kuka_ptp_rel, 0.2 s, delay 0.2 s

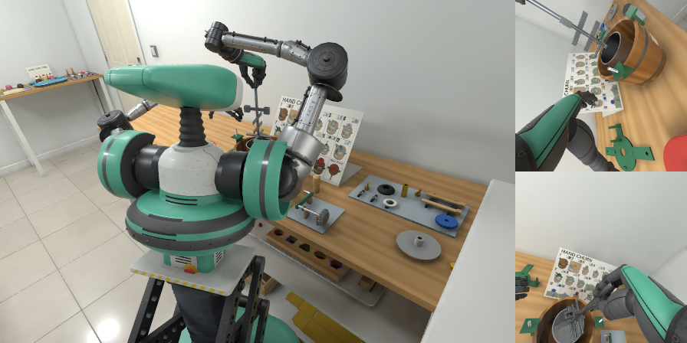R joints 152 22 -89 99 89 -112 114, 471 -35 418, 27 6 -96, 72 -67 16, 0, tips 14 41 123, 25 55 126, 6 48 123, -10 43 56, -22 42 51. L joints 109 53 -79 86 113 -66 -71, 626 173 223, 45 -3 -89, 7 100 0, 96, tips 15 26 115, 21 -119 116, 4 -120 117, -13 -120 113, -27 -114 95. Torso joints 152. Base. Camera -463 -381 669, 80 31 -52, 31 -95 -9

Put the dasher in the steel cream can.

R: PTP_REL {A1 -0.01, A2 0.11, A3 -0.01, A4 0.07, A5 -0.01, A6 0.03, A7 -0.02}
L: PTP_REL {A1 0.03, A2 -0.07, A3 -0.02, A4 -0.02, A5 -0.04, A6 0.00, A7 0.06}
